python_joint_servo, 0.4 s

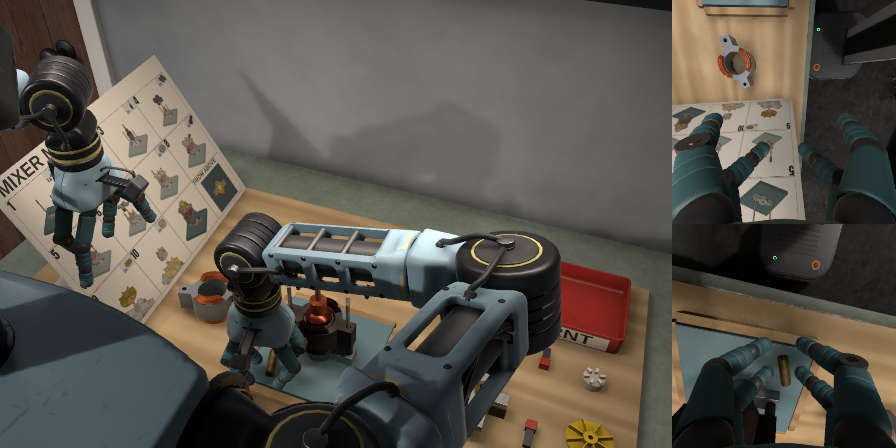R joints 85 24 -103 109 -100 77 167, 381 -31 54, 0 0 -100, -16 99 0, 24, tips 18 -20 131, 19 20 131, -19 20 131, -19 -20 131. L joints 103 59 -94 123 -80 92 -119, 392 194 211, 0 -1 -100, -100 6 0, 112, tips 19 64 132, 19 -71 129, -19 -24 131, -19 24 131. Torso joints 752. Base. Camera -116 -324 780, 72 27 -64, 34 -94 -1
right.servo_j([1.476, 0.427, -1.805, 1.896, -1.748, 1.339, 2.909])
right.gripper.move(0.024)
right.move_thumb(0.018, -0.020, 0.131)
right.move_index(0.019, 0.020, 0.131)
right.move_middle(-0.019, 0.020, 0.131)
right.move_ring(-0.019, -0.020, 0.131)
left.servo_j([1.797, 1.030, -1.641, 2.150, -1.402, 1.603, -2.080])
left.gripper.move(0.112)
left.move_thumb(0.019, 0.064, 0.132)
left.move_index(0.019, -0.071, 0.129)
left.move_middle(-0.019, -0.024, 0.131)
left.move_ring(-0.019, 0.024, 0.131)
torso.move(0.752)
base.move(0.000, 0.000, 0.000)

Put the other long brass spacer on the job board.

right.servo_j([1.458, 0.421, -1.818, 1.883, -1.767, 1.325, 2.908])
right.gripper.move(0.025)
right.move_thumb(0.018, -0.021, 0.131)
left.move_thumb(0.019, 0.064, 0.131)
left.move_middle(-0.019, -0.024, 0.132)
